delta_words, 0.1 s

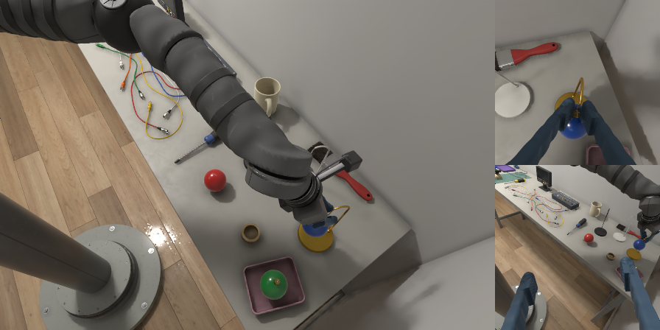R -270 342 -30, 28 53 80, 95 -29 -14, 124. L 193 546 223, 53 84 7, 15 -2 -99, 10. Camera 688, 4 85 53, 100 -5 0

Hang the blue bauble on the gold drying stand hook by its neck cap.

R right 0 L right 1 down 1 tipaway 1 tipright 6 close 2
